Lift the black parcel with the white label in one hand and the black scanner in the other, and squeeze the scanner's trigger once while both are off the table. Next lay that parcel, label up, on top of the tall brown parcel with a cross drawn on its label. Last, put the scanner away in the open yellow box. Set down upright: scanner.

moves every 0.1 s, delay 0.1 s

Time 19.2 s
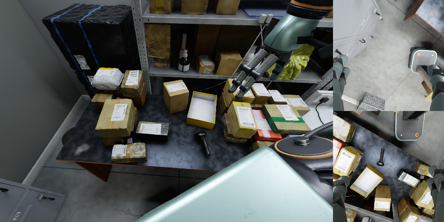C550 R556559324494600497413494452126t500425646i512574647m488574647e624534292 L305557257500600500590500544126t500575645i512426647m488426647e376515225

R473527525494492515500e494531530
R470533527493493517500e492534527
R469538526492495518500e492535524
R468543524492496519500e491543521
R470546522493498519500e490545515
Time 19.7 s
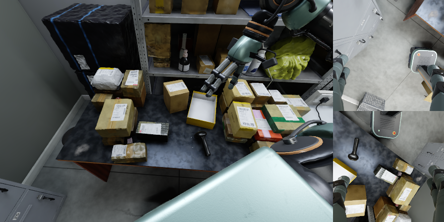C550 R539576336468593480425462445126t500425646i512574647m488574647e620549305 L305557257500600500590500544126t500575645i512426647m488426647e376515225

R473547519494500517500e492546507
R477548515494502515500
R481546511495503513500
R486541507496504511500
R491533504497504508500
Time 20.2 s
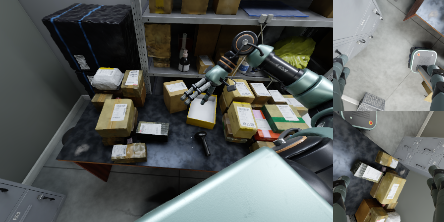C550 R526601345443577471439437452126t500425646i512574647m488574647e615573309 L305557257500600500590500544126t500575645i512426647m488426647e376515224

R495522501498503505500
R497512500499502503500
hold
R501500499
hold
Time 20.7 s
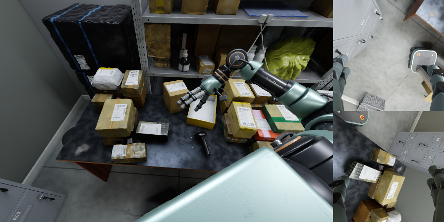C550 R523609346437572471442431457126t500425646i512574647m488574647e614580306 L305557257500600500590500544126t500575645i512426647m488426647e376515224

hold
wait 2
R502498497
hold
hold
R502499498
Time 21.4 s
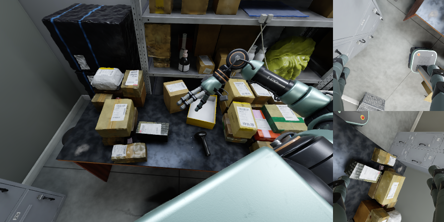C550 R523609346437572471442431457126t500425646i512574647m488574647e615578306 L305557257500600500590500544126t500575645i512426647m488426647e376515224

hold
hold
L501499498
L500500495501499500500
L499502491502498499500
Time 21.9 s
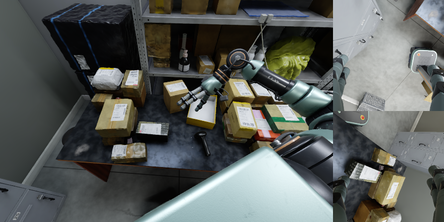C550 R524609346437572471442431457126t500425646i512574647m488574647e616578306 L305557257500600500590500544126t500575645i512426647m488426647e376515224

L497506484503496498500
L495509478504494497500
L493513472505493496500
L493517468507492495500
L493522464508490494500
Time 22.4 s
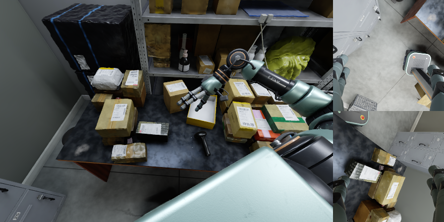C550 R524609346437572471442431457126t500425646i512574647m488574647e616578306 L302561247505600507585492552126t500575645i512426647m488426647e373517218

L494527462508489492500
L496532461509489492500
R501499499 L499537462510488491500
L502542464510487490500
L505546466510488489500
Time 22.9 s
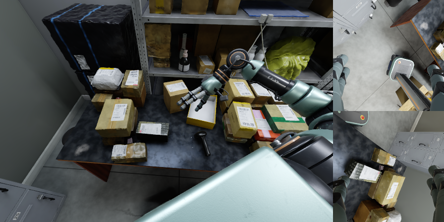C550 R524609346437572471442431457126t500425646i512574647m488574647e616578306 L300578228516595526570470565126t500575645i512426647m488426647e369528201

L509549471511488489500
L513552475511488488500
L516553482511489487500
L518554487510490487500
L521553493510491487500
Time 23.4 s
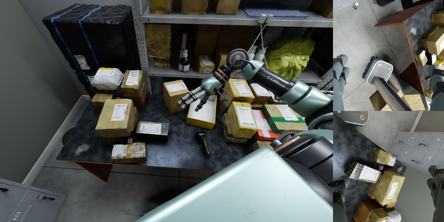C550 R524609346437572471442431457126t500425646i512574647m488574647e615578307 L305605216528583549546444569126t500575645i512426647m488426647e368548186

L522550499510492488500
L523547503510493488500
L524543506509494489500
L523539510508495489500
L521533511507496491500
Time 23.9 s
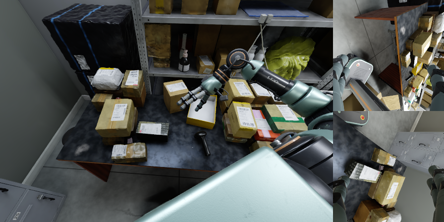C550 R524609346437572471442431457126t500425646i512574647m488574647e615578307 L317630218537565566522425562126t500575645i512426647m488426647e372568180

L519527512506497492500
L516520509504498494500
L513515507503498496500
L509509504502499497500
L505504502
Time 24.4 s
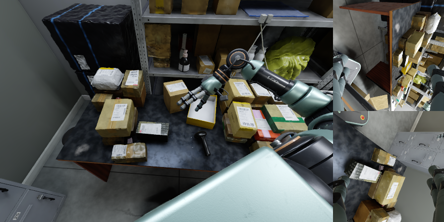C550 R524609346437572471442431457126t500425646i512574647m488574647e615578306 L325642223540555573510418556126t500575645i512426647m488426647e375580180

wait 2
L501499499
hold
R503504499t500507500i500493500m500493500 L503499503500500498500t500492500i500508500m500508500
R507513499500500498500t500512500i500488500m500488500 L508500513498500495500t500488500i500512500m500512500
R513524500500501496500t500511500i500489500m500489500 L515501524495500491500t500489500i500511500m500511500
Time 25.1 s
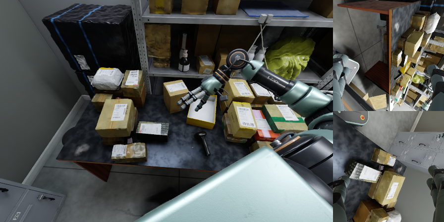C550 R524610346437572471442431457126t500427646i512572647m488572647e616578306 L326643224542554574508417555126t500573646i512428647m488428647e375582181

R519536500500501495500t500509499i500490499m500490499 L522501535492500487500t500491500i500511500m500511500
R523543500501502495500t500507500i500489500m500489500 L527501541491500485500t500493500i500511500m500511500
R524545499501502495500t500506500i500489500m500489500 L530501545491499484500t500494500i500511500m500511500
R525545498501502494500t500506500i500488500m500488500 L532501545490499484500t500494500i500511500m500511500
R525546497502503494500t500507500i500489500m500489500 L533500545490499484500t500494500i500511500m500511500
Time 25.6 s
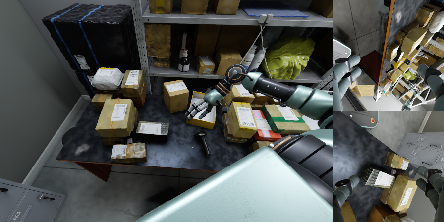C550 R533628346442577473435436458093t500442646i512553647m488553647e619573303 L337644242554552567490425566093t500557646i512447647m488447647e376585181

R526545496502503495500t500507500i500489500m500489500 L534500545490498484500t500493500i500511500m500511500
R528544495502503495500t500508500i500488500m500488500 L535499544490498484500t500492500i500504500m500504500
R528544494503503495500t500509500i500488500m500488500 L535499543490498485500t500491500i500505500m500505500
R529543493503503495500t500509500i500495500m500495500 L535498543490498486500t500491500i500504500m500504500
R529542492503504495500t500509500i500495500m500495500 L536498542490498486500t500491500
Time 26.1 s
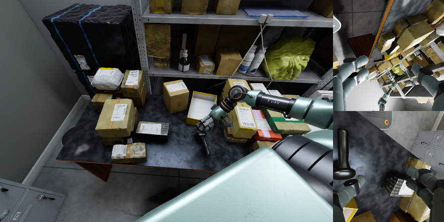C550 R546653345448583478428444459065t500454646i512535647m488535647e621573299 L355645266566546559469445577071t500547646i512459647m488459647e379596188

R530542491503504495500t500511500 L537498542490497485500t500495499i500507499m500507499
R530540490504504495500t500506499i500493499m500493499 L536498541490497486500t500499500i500501500m500501500
R529538490504504495500t500502500i500499500m500499500 L535498540490497487500t500499500
R524531491503503496500t500505499i500497499m500497499 L529498533492498489500t500499500
R517522493503503498500t500503500i500502500m500502500 L521499524494499492500i500499500m500499500
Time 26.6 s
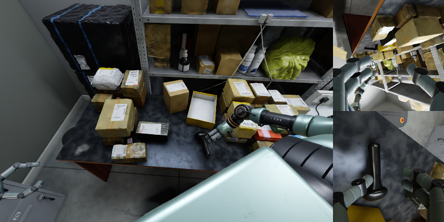C550 R562675341454588487421453462047t500465645i512529646m488529646e622580291 L373644289575538555454470584058t500539646i512464647m488464647e385609201

R511513495502502498500 L514499515496499495500
R506505497
hold
hold
L500499499
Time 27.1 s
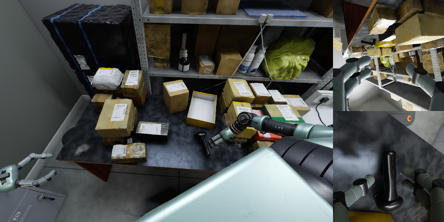C550 R567682339456589490418456463045t500468645i512530646m488530646e622583287 L380644296577535553451479585058t500538646i512463647m488463647e388613207

hold
hold
R499499500
L500498498
R499499500
hold
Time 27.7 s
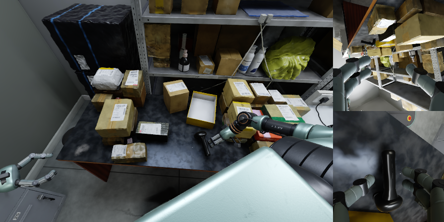C550 R567682339456589490418456463045t500468645i512531646m488531646e622583287 L379644296577535553451479584058t500538646i512463647m488463647e388613207

hold
R497507498
R493516496
R490521495
R490521496t500503500i500497500m500497500
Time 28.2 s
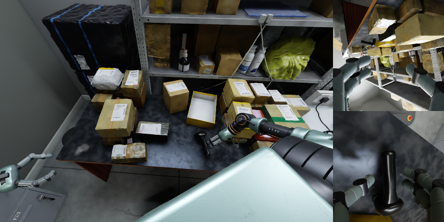C550 R565685339456589490418456463045t500468645i512531646m488531646e620590284 L379643296577535553451479584058t500538646i512463647m488463647e388613207

R490520497t500507498i500495499m500495499
R491518497t500503500i500497500m500497500
R492515497t500508498i500494499m500494499
R493512498t500499501i500500501m500500501
R496507498 L501499499
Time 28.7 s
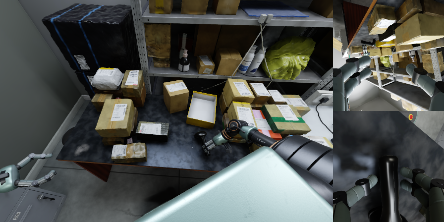C550 R560696338456589490418456463035t500474645i512526646m488526646e611606278 L379643296577535553451479584058t500538646i512463647m488463647e388613207

hold
hold
Rt500504500i500495500m500495500
Rt500505500
Rt500505500i500494500m500494500
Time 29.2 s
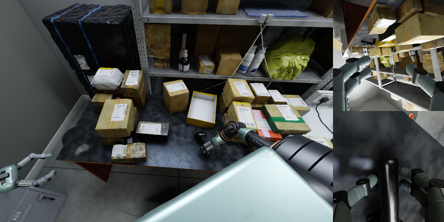C550 R559698337456589490418456463033t500474645i512525647m488525647e610608277 L380643296577535553451479584058t500538646i512463647m488463647e388613207

Rt500505500i500494500m500494500
Rt500501500i500499500m500499500
Rt500511496i500492497m500492497
Rt500521491i500484494m500484494
Rt500529486i500478491m500478491
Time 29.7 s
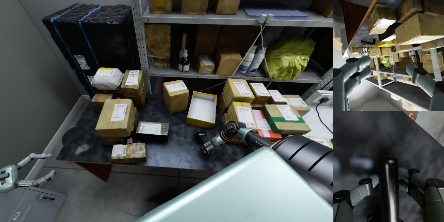C550 R559698337456589490418456463026t500477645i512521647m488521647e610608277 L380643296577535553451479584058t500538646i512463647m488463647e388613207

Rt500527487
Rt500527487m500478491
Rt500527488
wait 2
R502488501 L507499506498500497500
R502476502501500501500 L514499514496499495500
R495470504502499501500 L522498523494498492500
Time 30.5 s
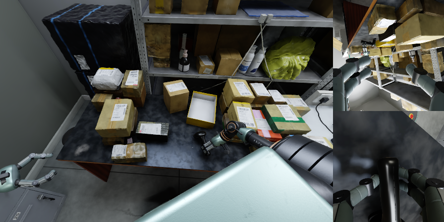C550 R559696338456589490418456463024t500479645i512520646m488520646e611607278 L380643297577535553451480585058t500538646i512463647m488463647e389613208

R484470507503498502500 L527497528493498491500
R468472511505496504500 L531497532492498489500
R456475515507495505500 L532497533491498489500
R451477516507495505500 L532497533490497489500
R450476516508495505500 L532497533491497489500
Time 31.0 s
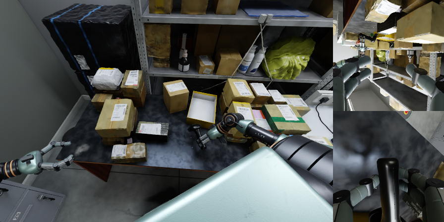C550 R547682342453588494422455456024t500479645i512520646m488520646e613603281 L394642312581528552446500584058t500538646i512463647m488463647e396619220

R450476515508495505500 L533497533491497489500
R450476514508495505500 L533496533491498489500
R450477514508495505500 L533496533491498489500
R450477514508495505500 L532496533491497489500
R451477514508495505500 L532496532490497490500
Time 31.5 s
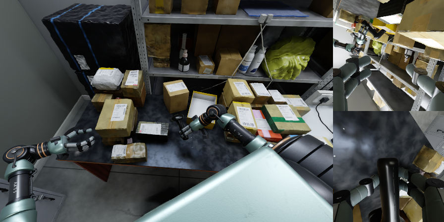C550 R521670350446584500431455443024t500479645i512520646m488520646e596619283 L411641330584520551445526580058t500538646i512463647m488463647e407623235

R449476514508495505500 L534496532490497490500
R450477513508495505500 L533495532491497490500
R449476513508495505500 L534495532491497489500
R450476513508496504500 L534495532490497489500
R451477513508496504500 L533496531490497490500
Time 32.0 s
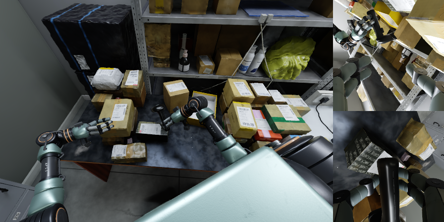C550 R494659358438578506440458431024t500479645i512520646m488520646e569630287 L429639348584512553449549570058t500538646i512463647m488463647e418622248

R453477512508496504500 L531495528491497490500
R456478510507496503500 L528495524492497492500
R466482507505497502500 L521496518494498494500
R477487504504498502500 L515496512496498496500
R489493502 L508498505498499498500
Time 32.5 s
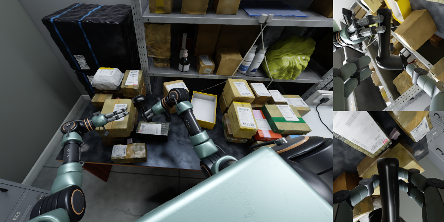C550 R471648364434574510448464423024t500479645i512520646m488520646e544631290 L444637362583507555455567559058t500538646i512463647m488463647e427618258

hold
hold
hold
hold
hold
L500498498
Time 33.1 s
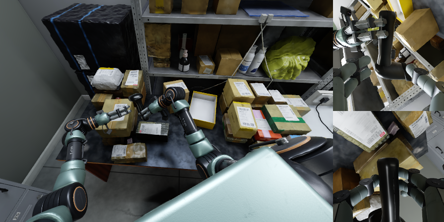C550 R468647365433573511448465422024t500479645i512520646m488520646e541630291 L446637364583506556456569558058t500538646i512463647m488463647e428617259

L500498497
hold
L500499498
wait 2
L509498502501499501500
L517497506503498501500
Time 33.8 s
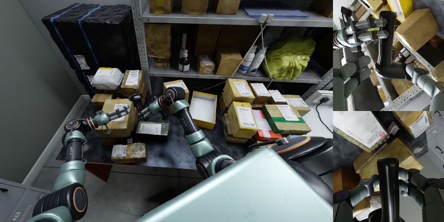C550 R468647365433573511448465422024t500479645i512520646m488520646e541630291 L446637364583506556456569558058t500538646i512463647m488463647e428617259

L523497509503497501500
L523498510503497502500
L522498511
L519499511t500496500i500504500m500504500
L516500510t500495500i500505500m500505500
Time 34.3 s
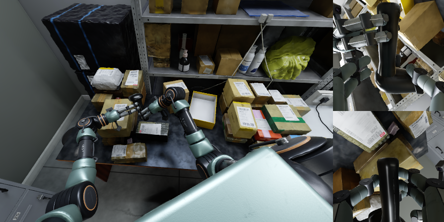C550 R468647365433573511448465422024t500479645i512520646m488520646e541630291 L456636370581506559452565559058t500538646i512463647m488463647e435618261

L513500508t500495500i500505500m500505500
L507498504i500502499m500502499
R500498498 Lt500497499i500502499m500502499
Ri500480493m500477491 Li500502500m500502500
Lt500496500i500504500m500504500
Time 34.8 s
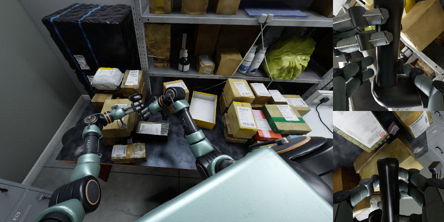C550 R468647365433573511448465422024t500479645i512520646m488520646e541630291 L461637373581506559452565559047t500532645i512468646m488468646e437615264

L500499498t500496500i500504500m500504500
Lt500501500i500504500m500504500
Li500504500m500499500
Lt500497500i500501500m500501500
Li500499500
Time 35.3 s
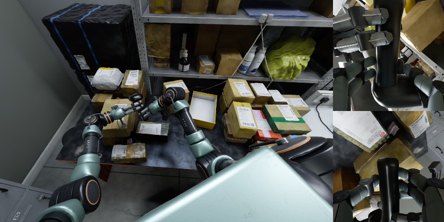C550 R468647365433573511448465422024t500479645i512520646m488520646e541630290 L461637373581506559452565559043t500532645i512473646m488471646e437615264

Li500500499
Li500502500
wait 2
R500499499t500514495i500489497m500488496
Rt500501500i500499500m500499500
Rt500499500i500501500m500501500
Rt500498500i500503500m500503500
Rt500497500i500504500m500503500
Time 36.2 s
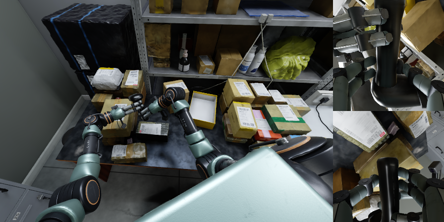C550 R468647365433573511448465422028t500476645i512521646m488522647e541630290 L461637373580506559452565559042t500530646i512472647m488471646e437615264

Rt500495500i500506500m500506500
hold
Rm500503500
hold
hold
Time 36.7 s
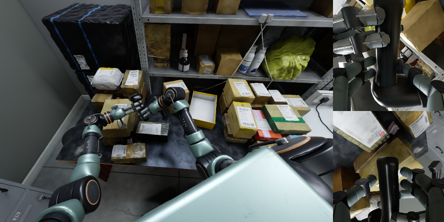C550 R468647365433573511449465422039t500471645i512527647m488528647e541630290 L461637373581506559452565559042t500530646i512472647m488471646e437615264

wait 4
R500499498 L501498498
hold
hold
hold
R508490497t500497500i500503500m500503500 L500498499
R516482496
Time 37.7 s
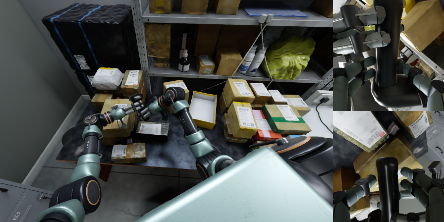C550 R468647365433573511449465422040t500471645i512528647m488528647e541630290 L461637373581506559452565559042t500530646i512472647m488471646e437615264

R523476495
R524478494500498499500t500496500i500504500m500504500
R520494490502493497500t500488500i500512500m500512500
R512516487503488496500t500481500i500519500m500519500
R509531487504484494500t500476500i500525500m500525500
